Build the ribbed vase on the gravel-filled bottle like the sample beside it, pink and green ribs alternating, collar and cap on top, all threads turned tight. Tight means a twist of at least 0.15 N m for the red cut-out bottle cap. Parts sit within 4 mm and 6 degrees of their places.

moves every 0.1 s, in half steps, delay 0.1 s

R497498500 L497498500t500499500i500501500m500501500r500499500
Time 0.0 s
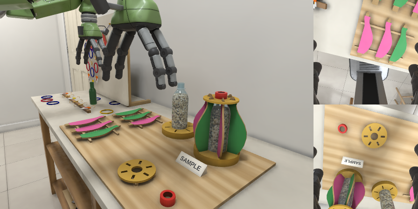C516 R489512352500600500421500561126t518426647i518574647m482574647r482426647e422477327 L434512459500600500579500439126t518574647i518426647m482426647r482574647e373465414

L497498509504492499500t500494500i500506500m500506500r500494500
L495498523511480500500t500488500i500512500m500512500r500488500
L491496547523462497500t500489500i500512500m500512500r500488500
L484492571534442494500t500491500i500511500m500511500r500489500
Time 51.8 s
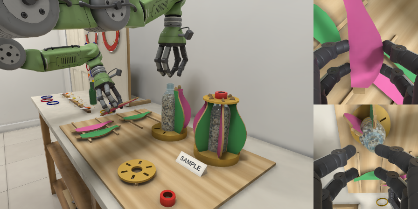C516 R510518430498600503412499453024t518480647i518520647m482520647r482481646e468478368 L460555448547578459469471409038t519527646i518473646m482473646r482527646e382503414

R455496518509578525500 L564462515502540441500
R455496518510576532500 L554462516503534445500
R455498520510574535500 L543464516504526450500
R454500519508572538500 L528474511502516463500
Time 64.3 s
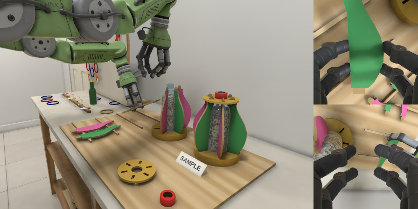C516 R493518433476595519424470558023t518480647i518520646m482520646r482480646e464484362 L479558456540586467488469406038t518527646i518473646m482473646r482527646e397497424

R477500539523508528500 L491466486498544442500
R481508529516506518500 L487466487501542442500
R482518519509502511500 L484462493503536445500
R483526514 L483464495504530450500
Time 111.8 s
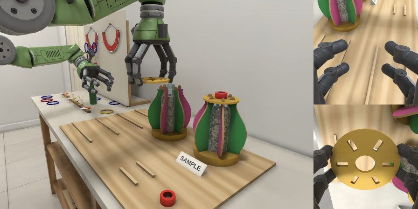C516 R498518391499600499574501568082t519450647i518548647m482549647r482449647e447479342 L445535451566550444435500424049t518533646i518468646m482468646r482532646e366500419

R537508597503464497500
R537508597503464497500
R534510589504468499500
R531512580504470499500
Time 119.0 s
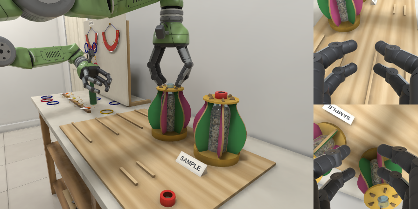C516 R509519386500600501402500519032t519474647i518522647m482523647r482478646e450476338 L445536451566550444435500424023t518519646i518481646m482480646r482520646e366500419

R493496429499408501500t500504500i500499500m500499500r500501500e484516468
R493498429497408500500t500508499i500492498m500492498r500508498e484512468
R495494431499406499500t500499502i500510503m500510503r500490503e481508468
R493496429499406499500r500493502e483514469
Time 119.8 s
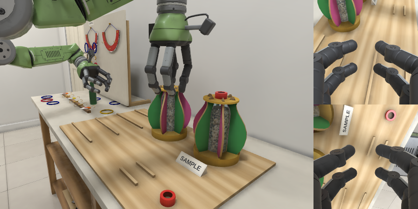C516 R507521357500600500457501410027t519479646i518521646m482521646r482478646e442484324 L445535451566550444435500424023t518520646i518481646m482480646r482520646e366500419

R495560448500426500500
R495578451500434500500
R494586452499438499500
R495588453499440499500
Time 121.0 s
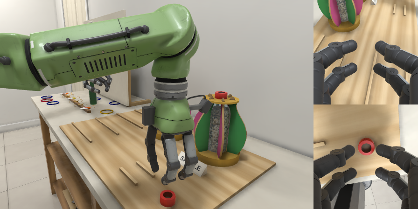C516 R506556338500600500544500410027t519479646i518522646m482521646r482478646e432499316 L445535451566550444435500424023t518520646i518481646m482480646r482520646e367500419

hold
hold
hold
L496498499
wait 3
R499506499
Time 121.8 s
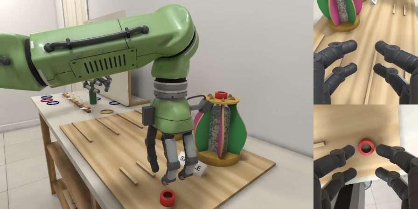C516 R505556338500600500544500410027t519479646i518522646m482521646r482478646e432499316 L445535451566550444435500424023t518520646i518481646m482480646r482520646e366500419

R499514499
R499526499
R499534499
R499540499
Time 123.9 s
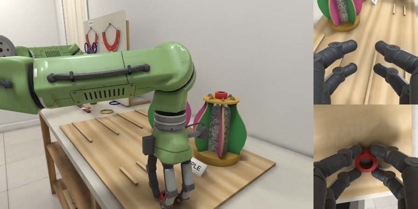C516 R505570338500600500544500410010t519487647i518514647m482515647r482486647e431505316 L445535451566550444435500424023t518520646i518481646m482480646r482520646e366500419

Rr500508496
R499496499m500493498
R499488496
R499476496i500494498 L501498496500498500500
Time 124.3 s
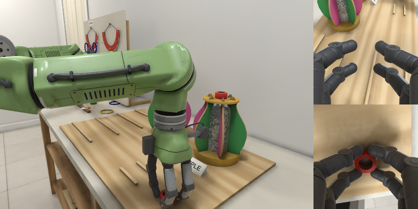C516 R505569338500600500544500410006t519490645i518512646m482514646r482486646e431504316 L445535451566550444435500424023t518520646i518481646m482480646r482520646e366500419

R499464499500498500500 L507498493500494500500
R499452510500496500500 L515500484501490501500
R500442525500492500500e514498508 L528500477501484501500e498506484
R502436549500486500500 L539500468503478503500e494514455
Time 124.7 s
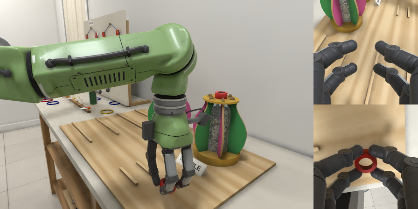C516 R505560340500600500547500411006t519490645i518512646m482514646r482487646e432503317 L449535449569551448440500420023t518520646i518481646m482480646r482520646e366501415

R505436572500482500500 L548500463503474503500e491524446
R507436588499480501500 L552500458501470501500
R506436595500478500500 L552502458501470501500
R506436598500476500500 L553502460500470500500
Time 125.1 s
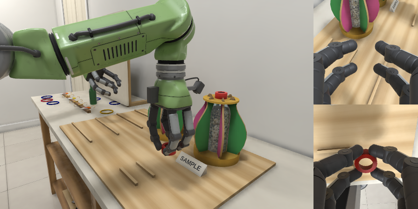C516 R507546358500600499559499419006t519490645i518512646m482514646r482487646e439497323 L460536441577553464458500409023t518520646i518481646m482480646r482520646e364506403

R504438596501476501500 L553500460501470499500
R506442598501476501500e542454552 L552502458501470499500
R506448598501476499500e538452553 L553502457501470499500e494504475
R504454596501474499500 L555502458500468497500e495514465
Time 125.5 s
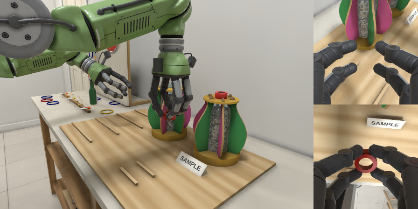C516 R508534379500600499572499431006t519490645i518512646m482514646r482487646e447487334 L472536433583553482478500402023t518520646i518481646m482480646r482520646e362508394

R506460595503474500500 L553504457500468497500
R506464595503474500500 L553504460499470496500
R506464595501472499500 L553504465499474496500
R504464596500472500500 L550508471500478497500
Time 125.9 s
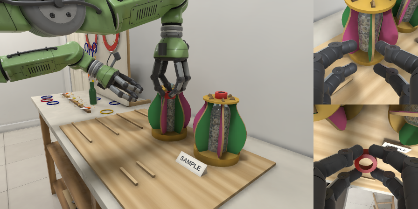C516 R509527399500600499585499447006t519490645i518512646m482514646r482487646e454479348 L484538426586552500500500400023t518520646i518481646m482480646r482520646e363510389

R506464598501472499500 L546512478500484497500
R506468589503474500500 L541516487500490497500
R504476576503478500500 L535516495
R502486561501482499500 L527514498
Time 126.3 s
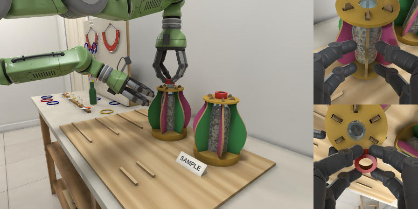C516 R511520418499600499593500463006t519490645i518512646m482514646r482487646e460469361 L494541423586550507508500400023t518520646i518481646m482480646r482520646e368509389

R502498541501488499500 L520512500
R502504521504494499500 L511506500
R500506506 L507504498
R499506499501500499500 L504500499
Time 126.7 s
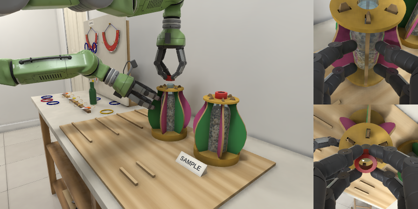C516 R511521425500600500595500469006t519490645i518512646m482514646r482487646e462467365 L497543423586550507508500400023t518520646i518481646m482480646r482520646e371509390

hold
hold
hold
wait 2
R497500497
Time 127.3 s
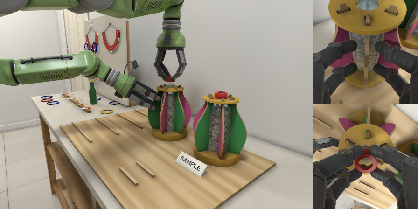C516 R511521425500600500595500469006t519490645i518512646m482514646r482487646e462467366 L498543423586550507508500400023t518520646i518481646m482480646r482520646e372509390

R497502497
R497504497
R497508497
R497512497
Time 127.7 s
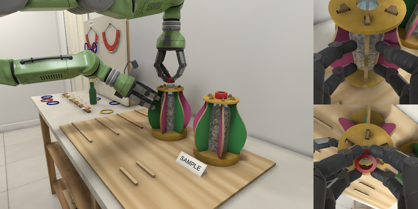C516 R511523424500600500595500469006t519490645i518512646m482514646r482487646e461468365 L498543423586550507508500400023t518520646i518481646m482480646r482520646e372509390

R499512499
R499510499
R499508499
R497506497
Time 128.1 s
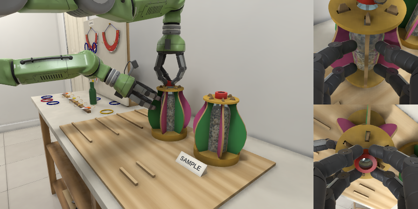C516 R511525424500600500595500469006t519489645i518512646m482514646r482487646e462470365 L498543423586550507508500400023t518520646i518481646m482480646r482520646e372509390

hold
hold
hold
hold
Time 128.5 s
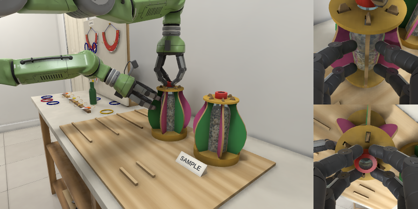C516 R511526424500600500595500469006t519489645i518512646m482514646r482487646e461470365 L498543424586550507508500400023t518520646i518481646m482480646r482520646e372509390

hold
hold
hold
R497500497500526500500 L499500496t500497500i500503500m500504500r500497500
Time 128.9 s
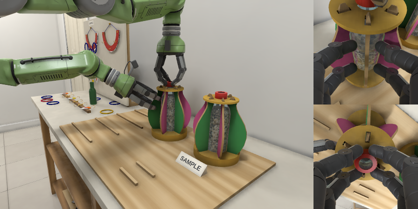C516 R511526424500600500595500469006t519489645i518512646m482514646r482487646e461470365 L498543423586550507508500400023t518520646i518481646m482480646r482520646e372509390

R497502497500554500500 L500500494t500496500i500504500r500496500
R497502497500582500500 Lm500504500
R496502499500600500500 Lt500496500i500504500m500504500r500496500
R497502500500606500500 Lt500496500i500504500m500504500r500496500
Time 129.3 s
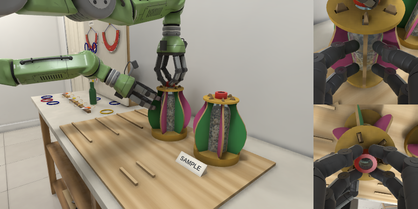C516 R511526424500600500565500424006t519489645i518512646m482514646r482487646e462473366 L498543423586550507508500400015t518515646i518484646m482484646r482516646e372509390

R497502500500608500500 L499498499t500496500i500504500m500504500r500496500
R496502499500610500500 Lt500496500i500504500m500504500r500496500
R497502500500610500500 Lt500496500i500504500m500504500r500496500
R497502500500610500500 Lt500496500i500504500m500504500r500496500
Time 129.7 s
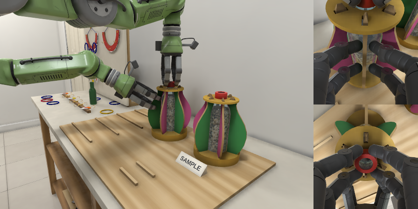C516 R511526424500600500492500400006t519489645i518512646m482514646r482487645e462476366 L498543423586550507508500400005t518510646i518489646m482489646r482511646e372509390

R499502499500610500500 Lt500496500i500504500m500504500r500496500
R499502499500608500500 Lt500501500i500502500m500500501r500496500
R497502500500608500500 Li500499500m500499500r500496500
R497502500500610500500 Lt500493497i500510496m500510495r500492496
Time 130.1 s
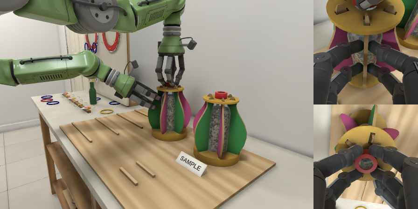C516 R511526424500600500424500435006t519489645i518512646m482514646r482487645e463479367 L498543423586550507508500400004t518510647i518490647m482489647r482508647e372509390

R497502500500610500500 Lt500481491i500526486m500527485r500476486
R499502499500608500500 Lt500472484i500538474m500539474r500464474
R499502499500608500500 Lt500472482i500540471m500541471r500462471
R499502499500610500500
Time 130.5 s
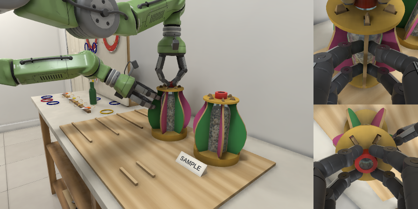C516 R511526424500600500400500509006t519489645i518512646m482514646r482488645e463482367 L498543423586550507508500400000t518507646i518492646m482492646r482506645e372509390

R499502499500610500500 Lm500539472
R499502499500610500500
R499502499500608500500
R499502499500608500500
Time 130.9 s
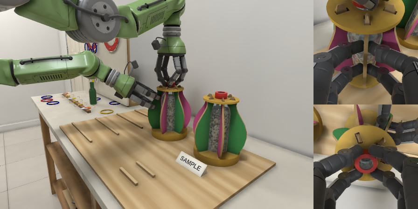C516 R511526424500600500436500577006t519489645i518512646m482514646r482488645e463484367 L498543423586550507508500400000t518507645i518492646m482492646r482506645e372509390

R499502499500610500500
R497502497500610500500
R497502497500610500500
R497502497500608500500
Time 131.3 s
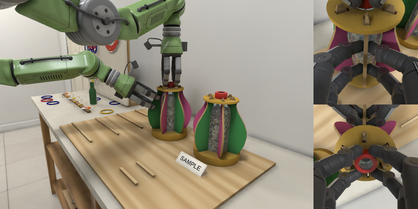C516 R511526424500600500511500599006t519489645i518512646m482514646r482488645e463485367 L498543423586550507508500400000t518507645i518492646m482492646r482506645e372509390

R497502497500608500500
R497502497500610500500
R497502497500608500500
R497502497500592500500
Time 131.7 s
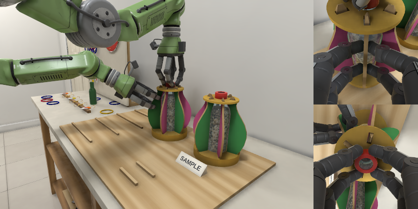C516 R511526425500600500578500563006t519489645i518512646m482514646r482488645e463486367 L498543423586550507508500400000t518507645i518492646m482492646r482506645e372509390

R497502497500570500500
R497502497500540500500
R499502496500516500500
hold
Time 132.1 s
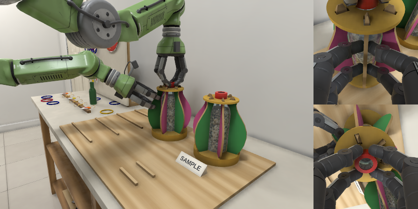C516 R511526425500600500594500534006t519489645i518512646m482514646r482488645e463486368 L498543423586550507508500400000t518507645i518492646m482492646r482506645e372509390

hold
R497500497r500506498
R499496499t499500500i500497499m500497499r500503499
R499490499t499495501i500504500m500502500r500497500
R499484499t500491501i500508501m500506500r500493501
R499484499500500500500t500492501i500509501m500507501r500493501 Lt501472482i500539471r500463473
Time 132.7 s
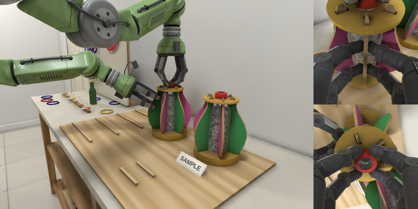C516 R511526425500600500594500533011t518486646i518513646m482515646r482485646e464485368 L498543423586550507508500400000t518506645i518492646m482492646r482506645e372509390

R497490497500496500500t500494501r500494501
R496496496500474500500t500498500i500503500m500502500r500497500
R497498497500450500500r500499500
R499498499500424500500
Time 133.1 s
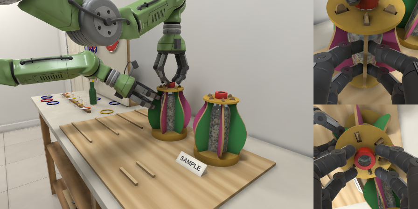C516 R512524424500600500589500545025t519479647i518521647m482520647r482479647e464485368 L498543423586550507508500400000t519506645i518492646m482492646r482506645e372509390

R496498499500406500500
R496496499500400500500
R497498497500398500500
R497498497500396500500
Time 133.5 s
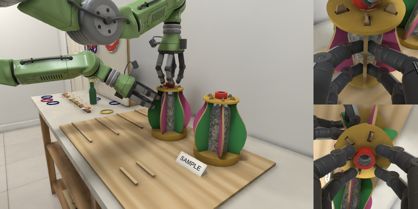C516 R511524425500600500542500591025t519479646i518521646m482520646r482479647e464484368 L498543423586550507508500400000t519506645i518492646m482492646r482506645e372509390

R497498497500396500500
R497498497500398500500
R499498499500398500500
R497496500500396500500
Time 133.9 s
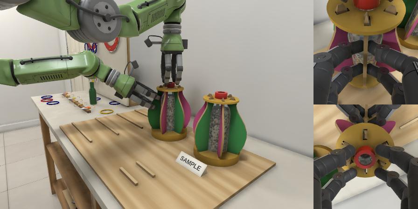C516 R512524424500600500468500595025t519479646i518521646m482520646r482479647e464482367 L498543423586550507508500400000t519506645i518492646m482492646r482506645e372509390

R496498499500396500500
R496498499500398500500
R497498497500398500500
R497498497501398499500
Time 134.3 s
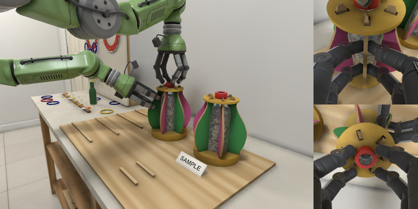C516 R511524425499600500412500547025t519479646i518521646m482520646r482479647e463480367 L498543423586550507508500400000t519506645i518492646m482492646r482506645e372509390

R497498497501398499500
R499496499500398500500
R497498497500396500500
R499498499500396500500
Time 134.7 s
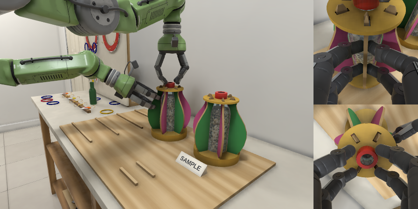C516 R512524424500600500403500474025t519479646i518521646m482520646r482479647e463478367 L498543423586550507508500400000t519506645i518492646m482492646r482506645e372509390

R496498499500398500500
R497498500500398500500
R497498497500398500500
R497498497501398499500
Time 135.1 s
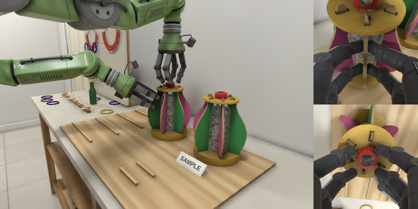C516 R512524425500600499448499415025t519479646i518521646m482520646r482479647e463475366 L498543423586550507508500400000t519506645i518492646m482492646r482506645e372509390

R497498497501396499500
R499498499500396500500
R499498499500398500500 Lt499472481i500540470r500463474
R497498500500398500500
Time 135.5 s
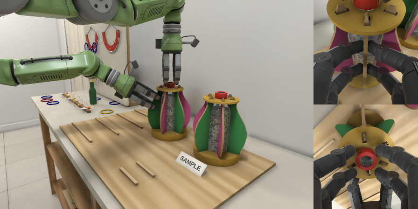C516 R512524424500600500521500402025t519479646i518521646m482520646r482479647e462472366 L498543423586550507508500400000t519506645i518492646m482492646r482506645e372509390

R496498499500400500500
R497498497500414500500
R497500497500434500500
R499504499500462500500
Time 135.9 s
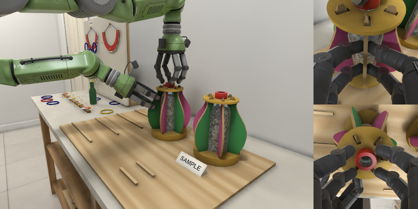C516 R511524424500600500577500436025t519479646i518521646m482520646r482479647e462469366 L498543423586550507508500400000t518506645i518492646m482492646r482506645e372509390

R499506499
R497506497500498500500
hold
hold
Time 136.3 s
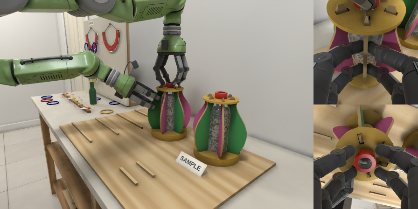C516 R511526424500600500584500445025t519479646i518521646m482520646r482479647e462469365 L498543423586550507508500400000t518506645i518492646m482492646r482506645e372509390

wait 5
Rt500504500i500495500m500496500r500505500
R496498499
Rt500504500m500496500r500505500
Rt500504500i500495500m500496500r500505500
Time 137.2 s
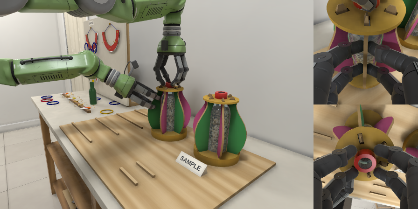C516 R511526424500600500584500445018t519483646i518517647m482517646r482483647e462470365 L498543423586550507508500400000t518506645i518492646m482492646r482506645e372509390

Rt500504500i500495500m500496500r500505500
Rt500504500i500495500m500501500r500501500
Rt500504500i500495500m500501500
R499498499t500505500i500500499
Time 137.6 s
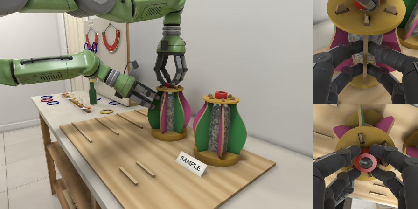C516 R511526424500600500584500445008t519488647i518512647m482517647r482484647e462469365 L498543423586550507508500400000t518506645i518492646m482492646r482506645e372509390

Rt500501499i500497498m500496499r500506498
Rt500504498i500492496m500490497r500511496
Rt500507497i500486495m500485495r500516494
Rt500505498i500491497m500490497r500511496
R499496499500514500500m500492497
R496496499500538500500
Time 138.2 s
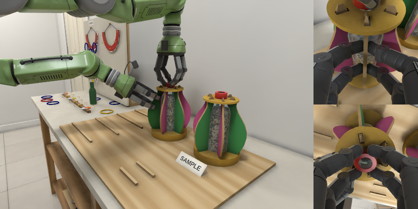C516 R511526424500600499581500442005t519489646i518510646m482514646r482486647e462470365 L498543423586550507508500400000t518506645i518492646m482492646r482506645e372509390

R496498499501564499500
R496498499501586499500
R496498499500600500500
R496498499500604500500t499505498i500491497m500490496r500512496 Lt501472481m500538473r500464475
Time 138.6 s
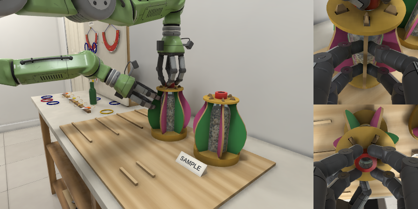C516 R511526424500600500536500407005t519489646i518510646m482514646r482486647e462473365 L498543423586550507508500400000t518506645i518492646m482492646r482506645e372509390

R497498500500604500500t499506497i500490496m500489495r500513495
R496498499500604500500t499507497i500489496m500488495r500514495
R496498499500604500500i500489495
R497498500500602500500
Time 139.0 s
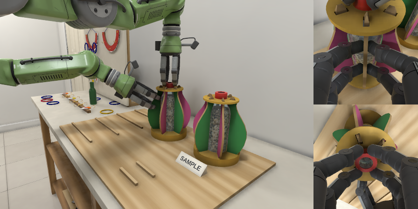C516 R511526424500600500462500408004t519490646i518510646m482514646r482487647e462477366 L498543423586550507508500400000t518506645i518492646m482492646r482506645e372509390

R499498499500602500500t500506497i500488495r500513494
R499498499500604500500
R497498500501604499500
R497498500501604499500
